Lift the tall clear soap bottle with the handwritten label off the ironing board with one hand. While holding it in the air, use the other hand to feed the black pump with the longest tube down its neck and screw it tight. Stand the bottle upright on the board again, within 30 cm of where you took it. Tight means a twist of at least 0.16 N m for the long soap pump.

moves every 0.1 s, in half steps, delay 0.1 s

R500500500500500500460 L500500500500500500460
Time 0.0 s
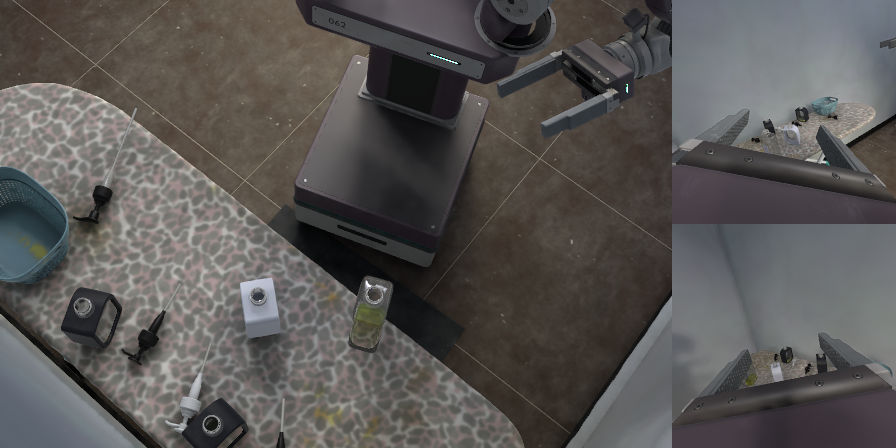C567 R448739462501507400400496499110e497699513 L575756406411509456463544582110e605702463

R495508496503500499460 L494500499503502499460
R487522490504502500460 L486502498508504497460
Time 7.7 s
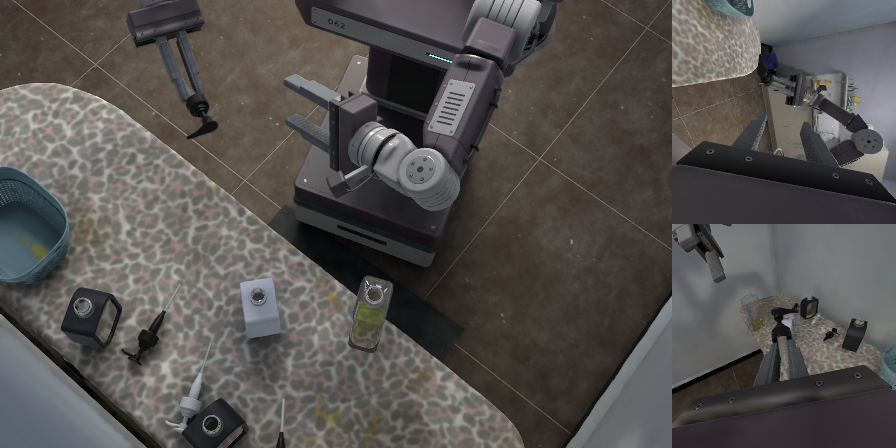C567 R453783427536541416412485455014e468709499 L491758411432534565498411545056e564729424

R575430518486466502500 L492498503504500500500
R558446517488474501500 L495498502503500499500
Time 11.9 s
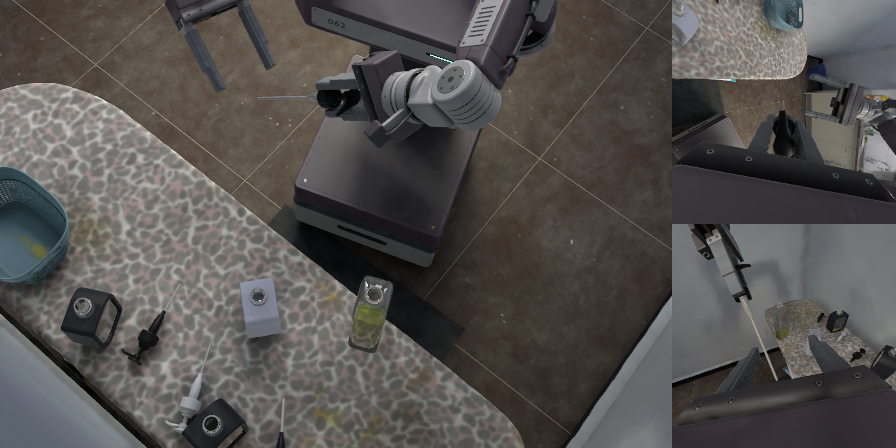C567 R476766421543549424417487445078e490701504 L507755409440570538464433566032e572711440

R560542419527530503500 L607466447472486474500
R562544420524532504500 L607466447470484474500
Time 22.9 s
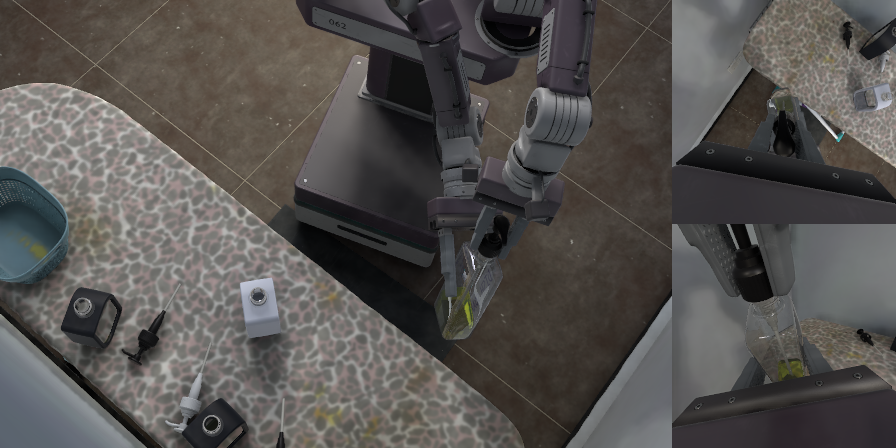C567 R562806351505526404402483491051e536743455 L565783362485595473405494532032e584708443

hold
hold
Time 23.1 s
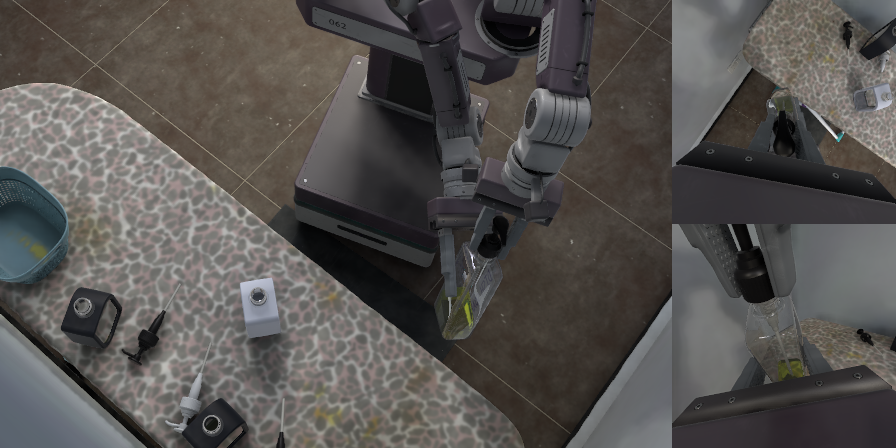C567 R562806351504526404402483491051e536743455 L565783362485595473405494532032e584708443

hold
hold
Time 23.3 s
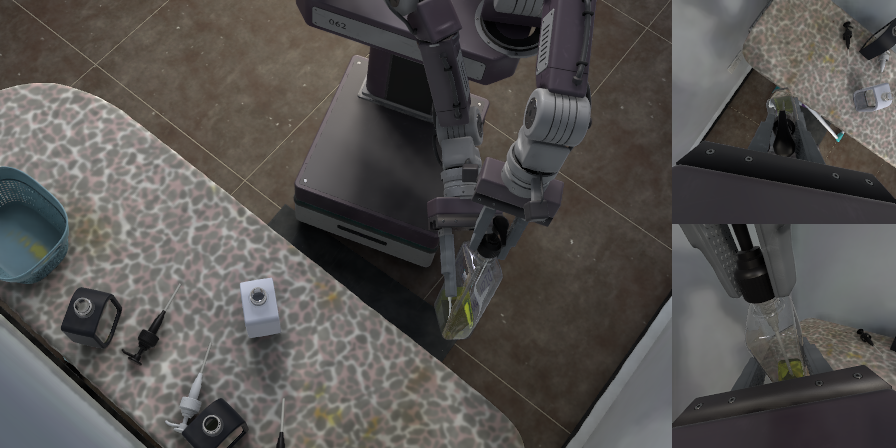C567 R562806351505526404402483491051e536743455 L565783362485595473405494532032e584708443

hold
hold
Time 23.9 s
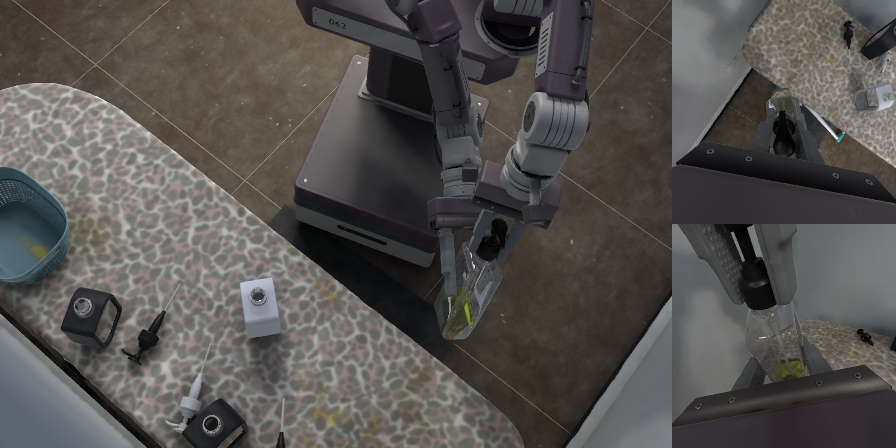C567 R562806351504526404402483491051e536743455 L565785361485595473405494532032e584708442

L497506501495526491500
R498492504 L498504504492552483500
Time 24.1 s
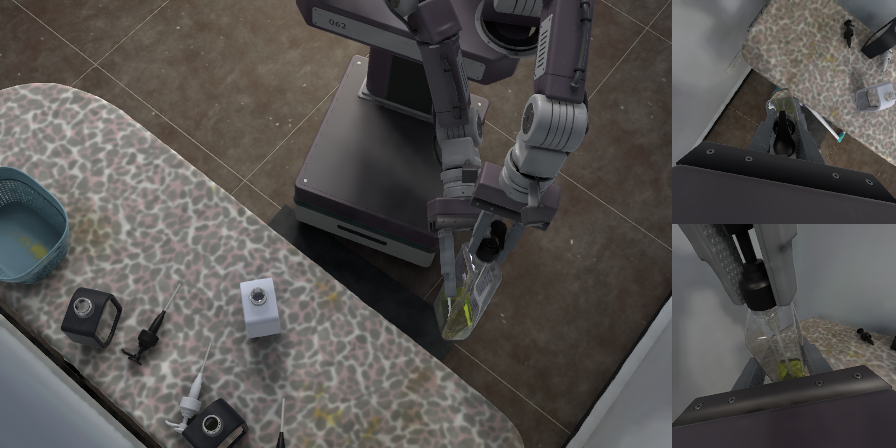C567 R562807351504526404402483491051e536743455 L565785361485595473406495535032e584709442

L499504502488580477500
L499504502484600471500
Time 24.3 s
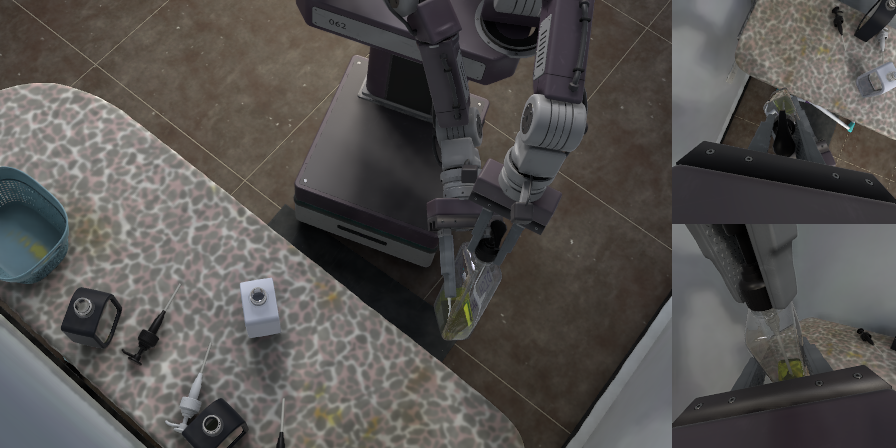C567 R562806351505526404402483491051e536743454 L565785361485595473416503555032e584709442

L499504502483608469500
L499504502483610469500
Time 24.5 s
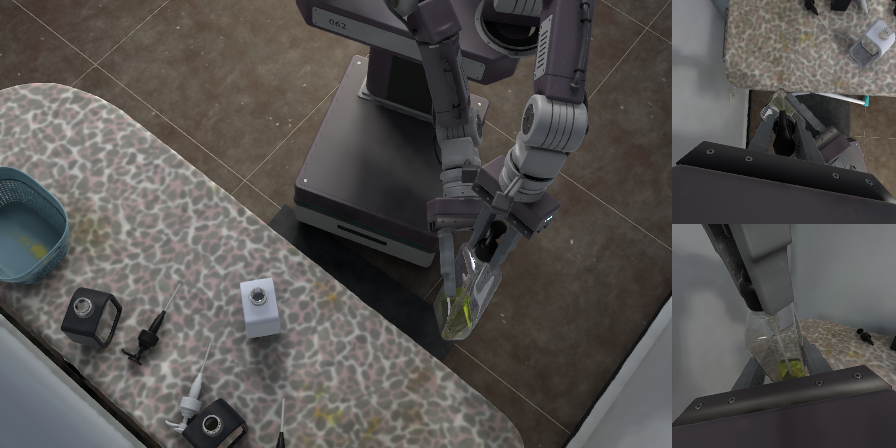C567 R562806351504526404402483491051e536743455 L565785361485595473443514581032e584709442

L499504502483610469500
L499504502482610468500
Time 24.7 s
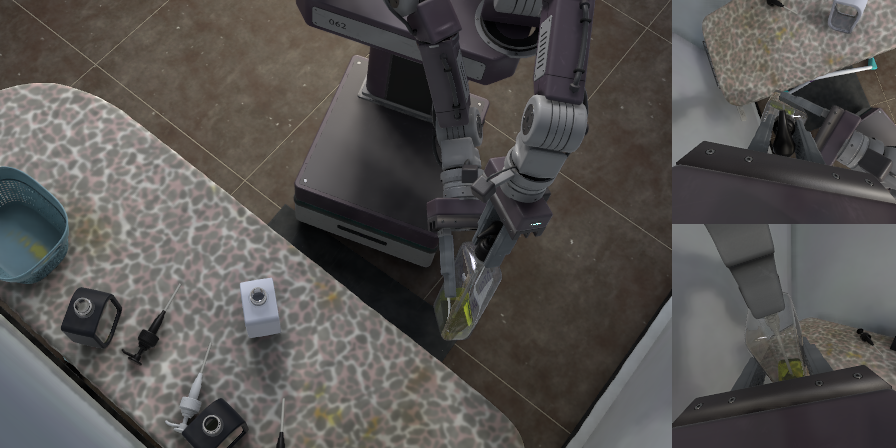C567 R562806351504526404402483491051e536743455 L565785361485595473470521593032e584709442

L498504504482610468500
L498504504483610469500
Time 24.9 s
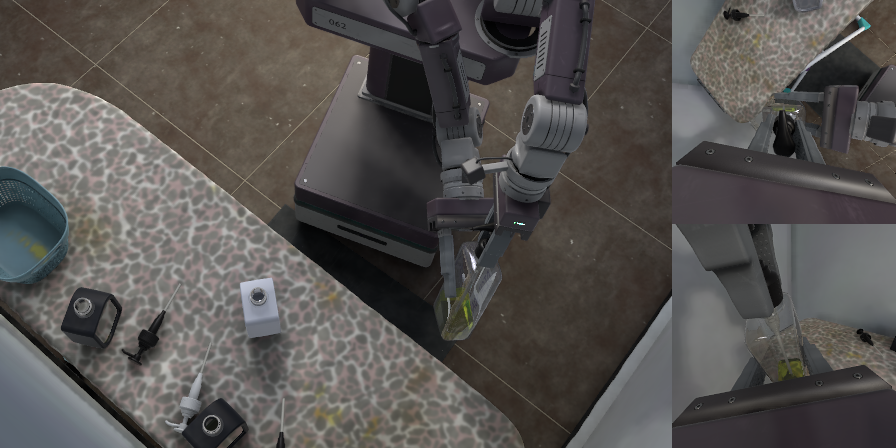C567 R562806351504526404402483491051e536743455 L565785361485595473520530593032e584709442

L499504502483610469500
L499504502483610469500
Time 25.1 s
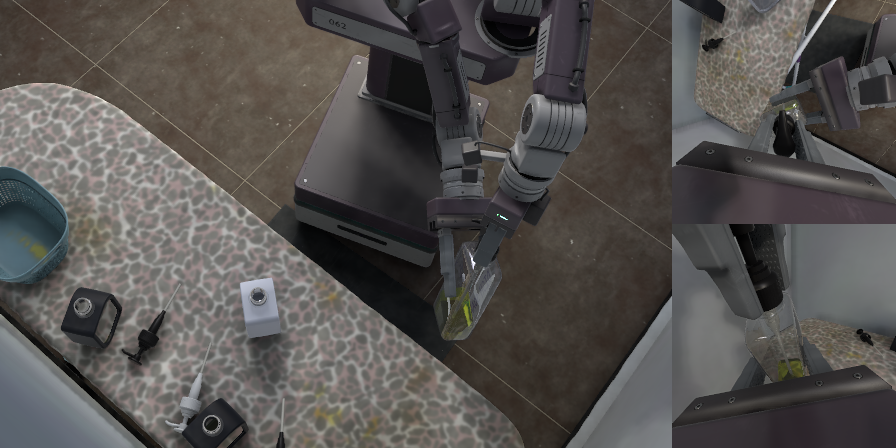C567 R562806351504526404402483491051e536743455 L565785361485595473557530576032e584709442

R500494504500500500500 L499504502483610469500
L498504504483610469500
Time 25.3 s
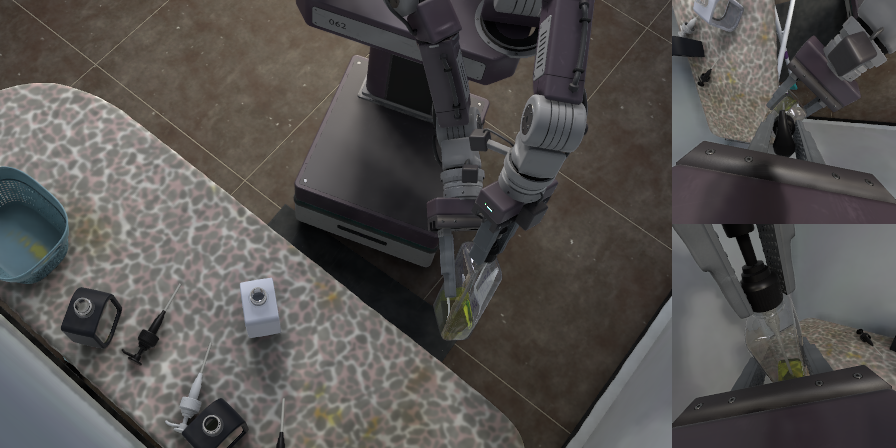C567 R562806351504526404402482491051e536743455 L565785361485595473585526546032e584709442

L498502504483610470500
L499502502483612470500
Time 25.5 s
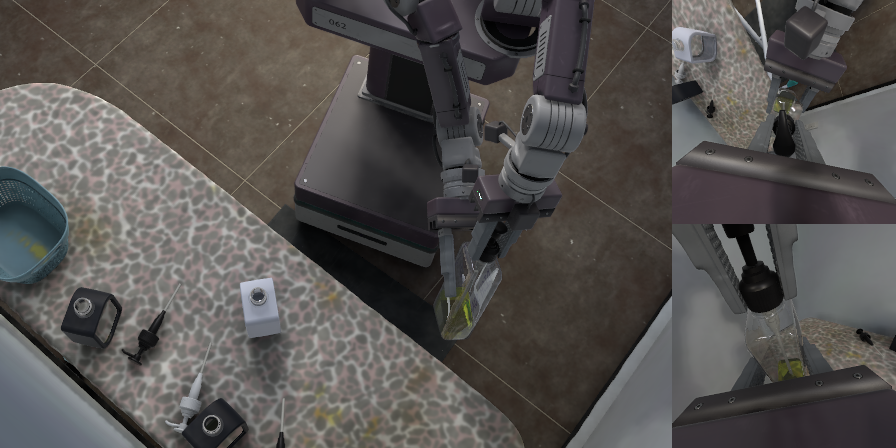C567 R562806351504526404402482491051e536743455 L565785361486595473596520518032e584709442

L499502502483612469500
R499496502 L497504501483610469500
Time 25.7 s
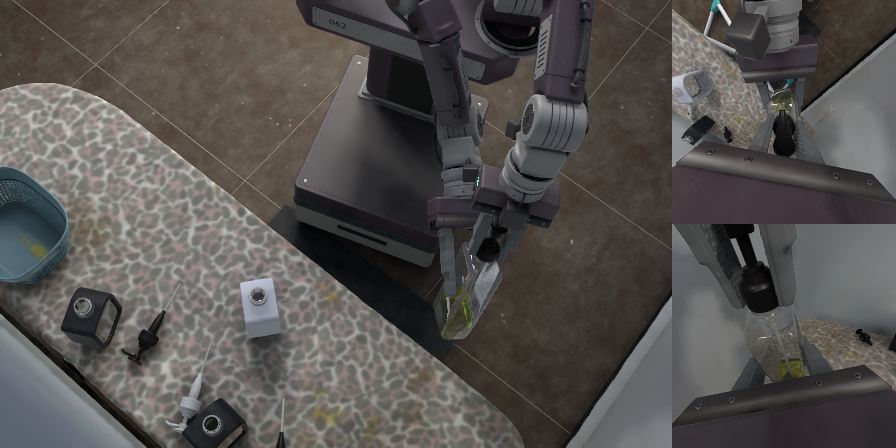C567 R562806351504527404402482491051e536743455 L565785361485595473595506469032e584709442

L497504503483610469500
L498502504483610469500
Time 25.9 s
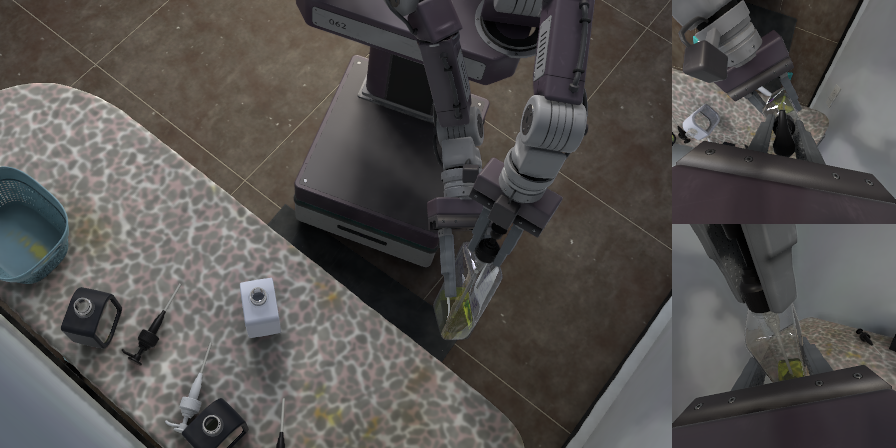C567 R562806351504527404402482491051e536743455 L565786361486595473576493435032e584709441

L498502504483610469500
L498502504483610469500
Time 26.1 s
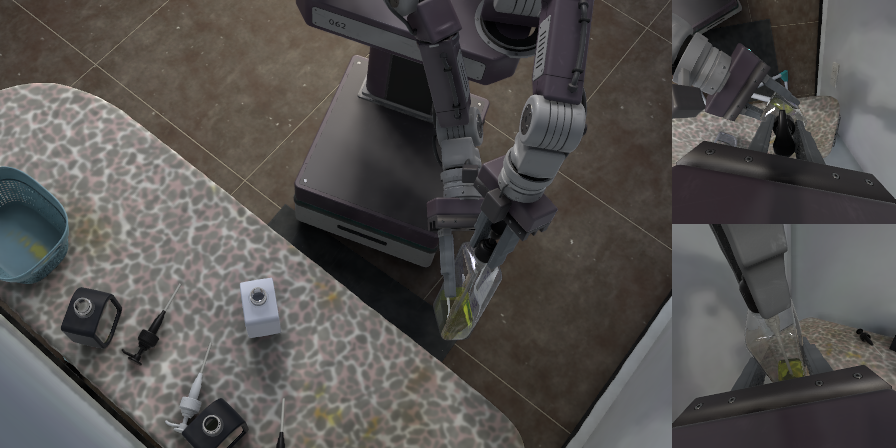C567 R562806351504527404402482491051e536743455 L565785361486595473544481412032e584709442

L498502504483612469500
L498502504483612469500
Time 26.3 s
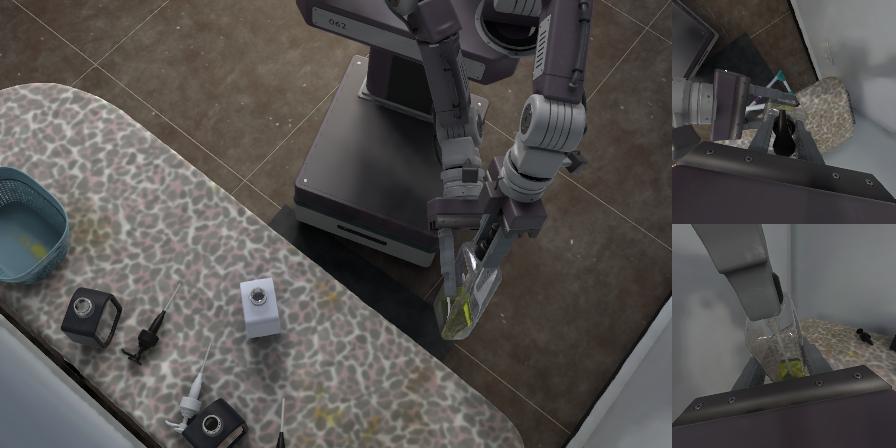C567 R562806351504527404402483491051e536743455 L565786361486595473515475404032e584709442

L498502504485610469500
L498502504485610469500
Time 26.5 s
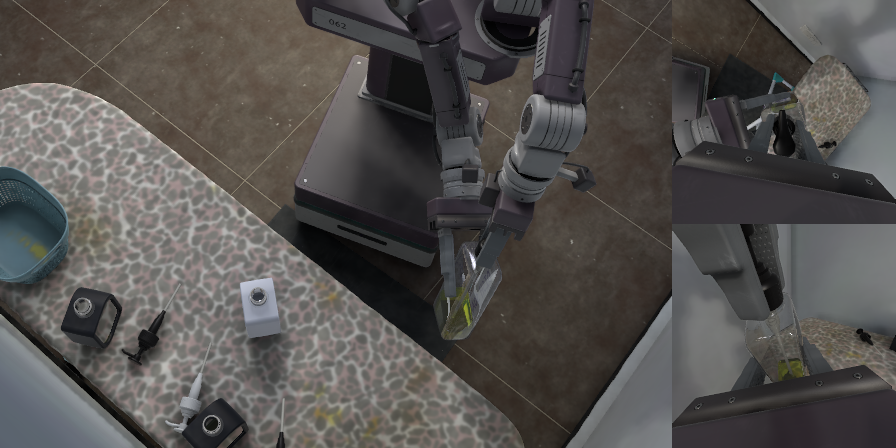C567 R562806351504527404402483491051e536743455 L565786361485595472464469412032e584709442

L500502504483610469500
L500502504483608469500
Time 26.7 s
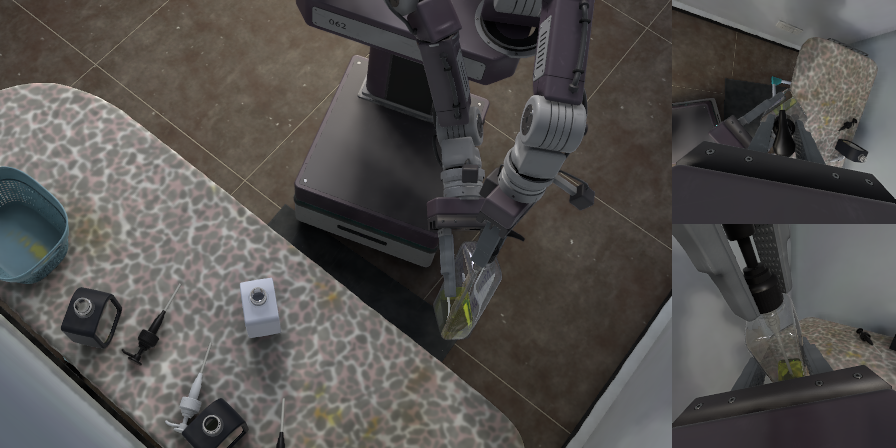C567 R562806351504527404402483491051e536743455 L565786361485595473431470434032e584709442

L500500504486592472500
L498500504490572478540
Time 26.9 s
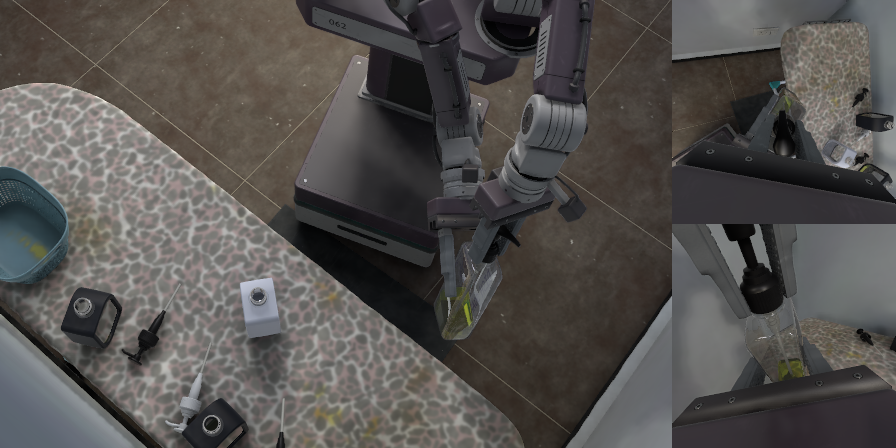C567 R562806351504526404402483491051e536743455 L565786361485595472409476466032e584709442

L498502504495542487540
L498502504498516495540
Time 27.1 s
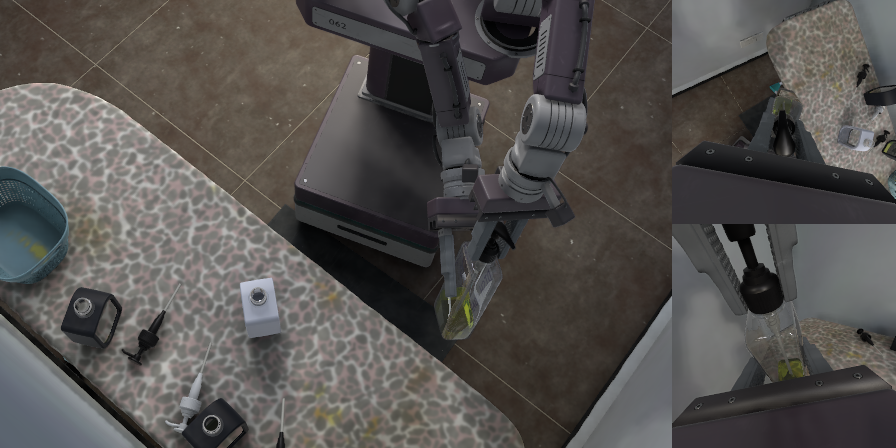C567 R562806351504526404402483491051e536743455 L565786361485595472402481488032e584709442

L498500504501504498540
L499496502500502500516
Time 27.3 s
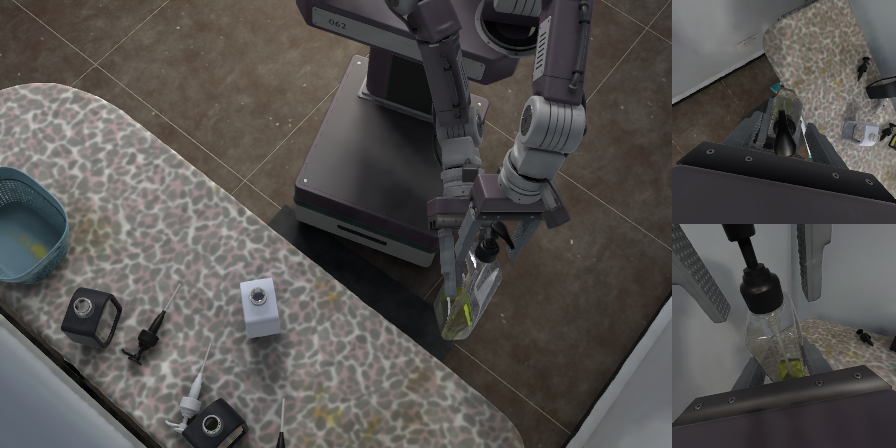C567 R562806351504526404402483491051e536743455 L565786361485595473402482491071e584709442

hold
L501498503500494500500
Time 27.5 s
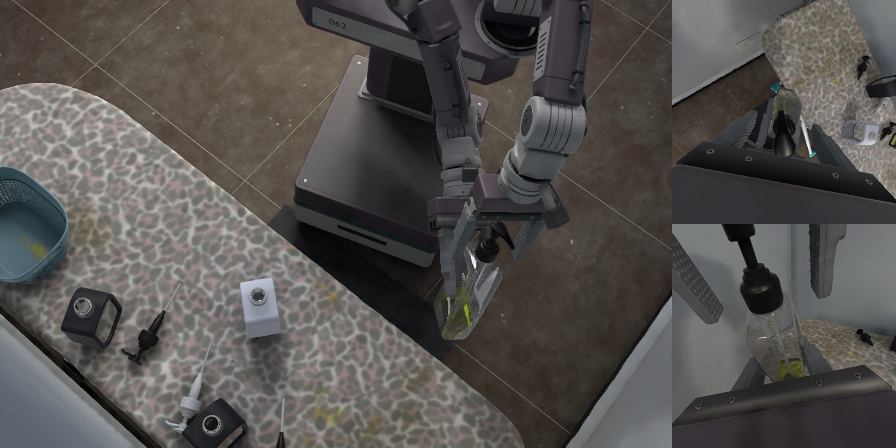C567 R562806351504526404402483491051e536743455 L565786361485595473402482492087e584709441

L500498504504472506500
L498498504509448515500
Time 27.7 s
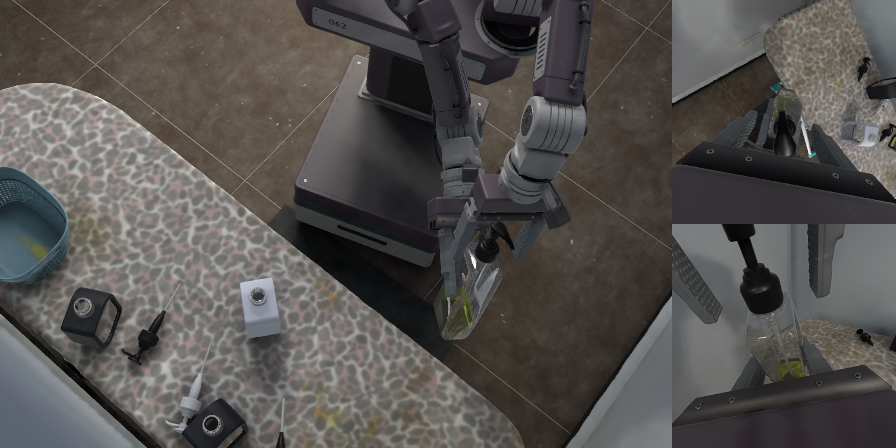C567 R562806351504526404402483491051e536743455 L565786361486595473402482488087e584709441

L498498504512422523500
L499498502514402528500
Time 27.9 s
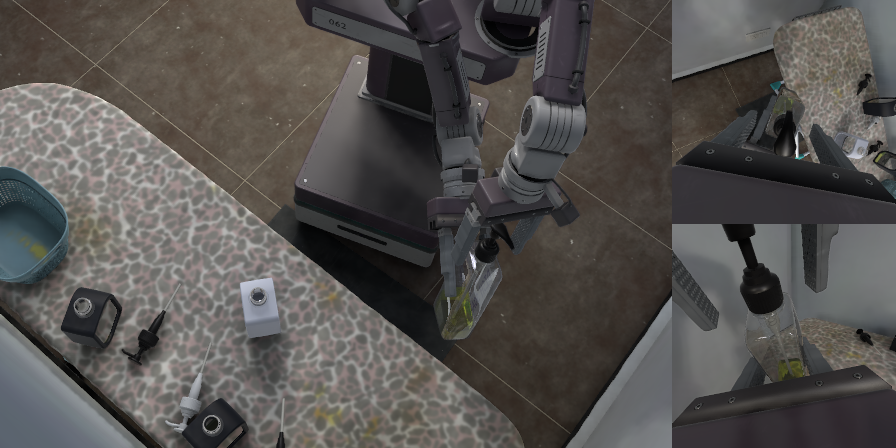C567 R562806351504526404402483491051e536743455 L565786361485595473409476466087e584709441

L499496502516394529500
L498496504517392530500
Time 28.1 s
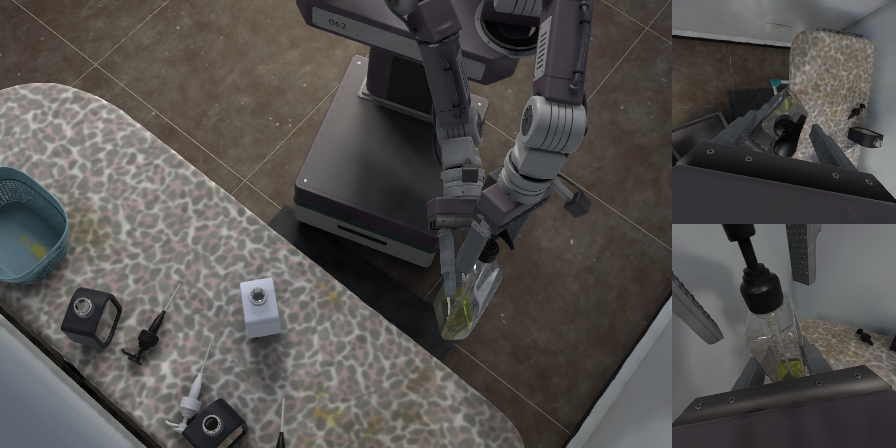C567 R562806351504526404402483491051e536743455 L565786361485595473430471434087e584709442

L498498504517392530500
L498498504515392531500
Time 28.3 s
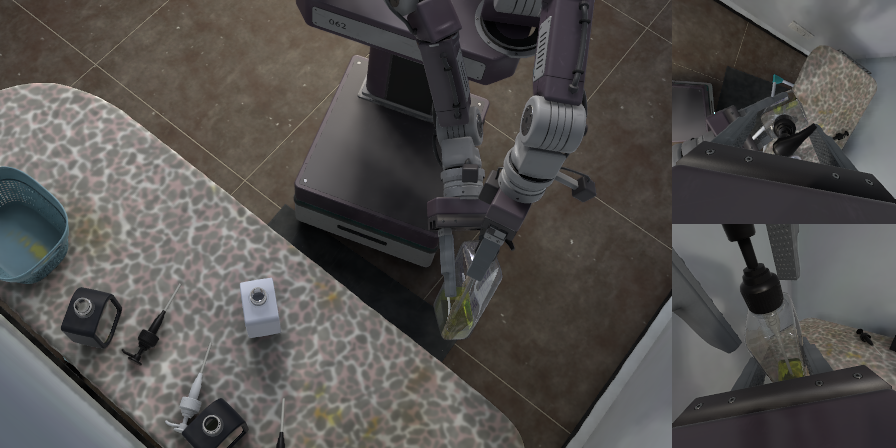C567 R562806351504526404402483491051e536743455 L565786361485595473464470412087e584709441

L499498502515392531500
L499498502517392531500
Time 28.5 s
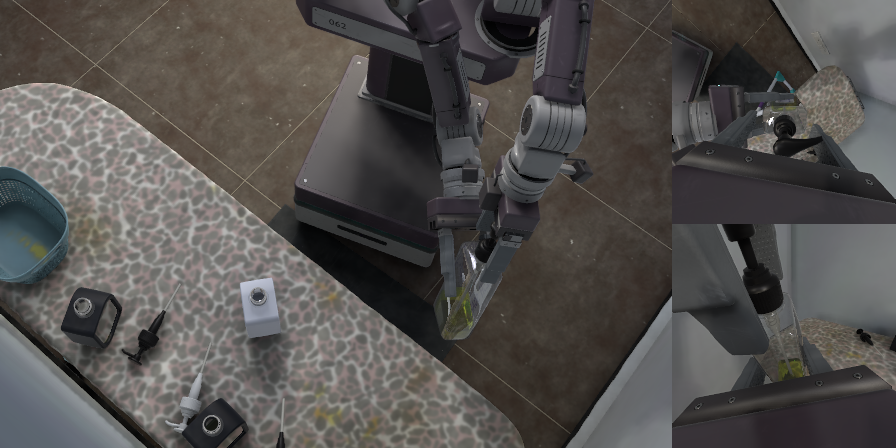C567 R562806351504526404402483491051e536743455 L565786361485595473494472404087e584709442

L499498502517392530500
L498498504517392530500
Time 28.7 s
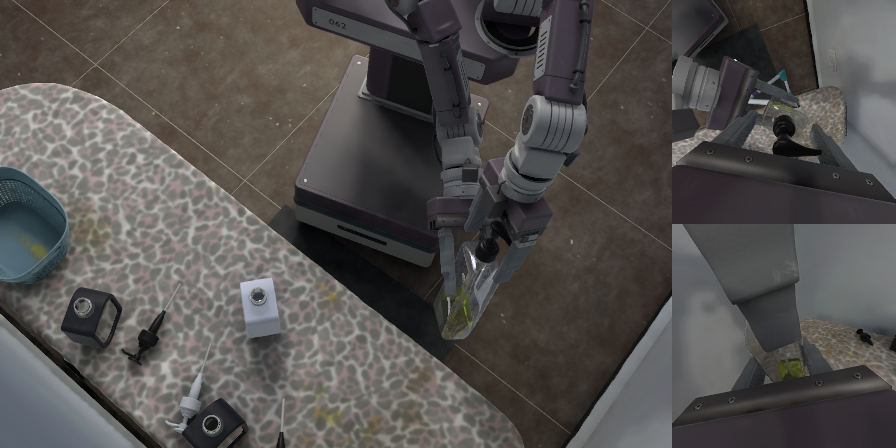C567 R562806351504526404402483491051e536743455 L565786361485595473543482412087e584709442

L498498504517394531500
L498498504517394531500
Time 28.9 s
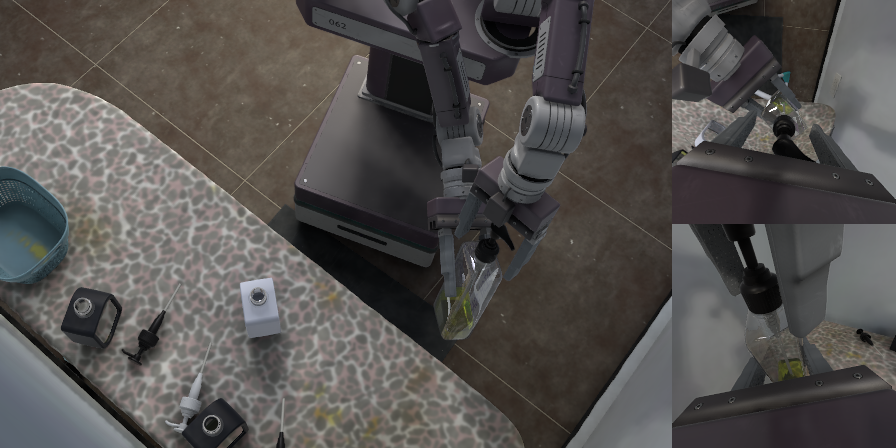C567 R562806351504526404402483491051e536743455 L565786361485595473575493434087e584709441

L499498502517392530500
L499498502517392530500
